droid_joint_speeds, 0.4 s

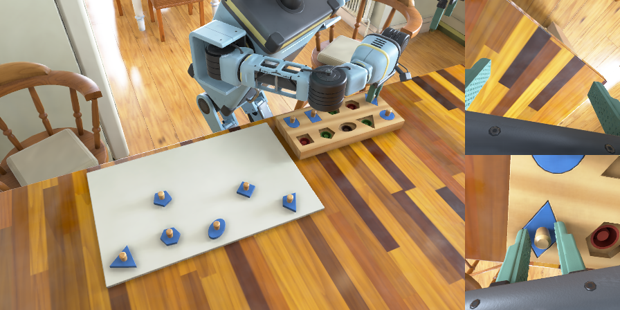R joints 122 -6 -87 83 -86 93 93, 421 120 54, -1 -1 -100, -5 -100 1, 28. L joints 153 62 -96 93 109 -114 34, 463 401 245, 0 0 -100, 0 100 0, 110. Torso joints 395. Base. Camera 748 -935 853, -46 49 -74, 73 68 0

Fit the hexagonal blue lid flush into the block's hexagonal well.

[0.12, 0.21, 0.13, 0.24, 0.13, 0.13, 0.05, 0.70, 0.00, -0.01, 0.00, 0.00, 0.00, 0.00, 0.01, 0.00, 0.000, 0.000, 0.000, 0.000]
